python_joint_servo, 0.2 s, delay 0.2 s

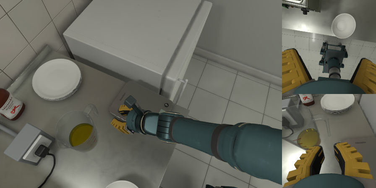R joints -26 65 -40 95 -13 -26 28, 738 -156 941, 81 1 -59, 1 -100 0, 22. L joints -9 30 1 84 -21 70 18, 590 160 1172, 0 0 -100, 0 -100 0, 87. Torso joints 163. Camera 591 8 1531, 19 -41 -89, -90 -44 1
right.servo_j([-0.458, 1.140, -0.705, 1.649, -0.224, -0.449, 0.483])
right.gripper.move(0.022)
left.servo_j([-0.160, 0.529, 0.013, 1.471, -0.374, 1.227, 0.314])
left.gripper.move(0.087)
torso.move(0.163)

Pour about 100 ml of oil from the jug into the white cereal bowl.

right.servo_j([-0.435, 1.302, -0.755, 1.523, -0.058, -0.622, 0.450])
right.gripper.move(0.021)
